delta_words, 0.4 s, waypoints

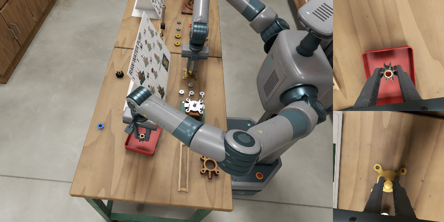R 184 921 876, 0 100 0, 100 0 -8, 21. L -51 871 451, 0 100 1, -97 0 24, 37. Base. Camera 944, 5 83 55, 100 -6 0

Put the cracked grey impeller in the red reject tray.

R down 1 close 21 L left 1 down 21 close 10 B500500500
